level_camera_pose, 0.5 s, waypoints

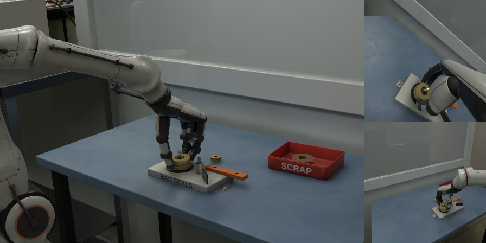R -35 515 1309, 1 100 0, 67 0 74, 50, tips 20 31 177, 33 101 178, 9 102 177, -14 61 79, -31 60 72. Base. Camera 569, -2 30 95, 100 5 0
R491629577501600500567500574050t500500500i500500500m500500500r500500500l500500500 B500500500

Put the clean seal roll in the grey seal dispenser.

R491629577501600500567500574065t500490500i500509500m500509500r500497504l501498504
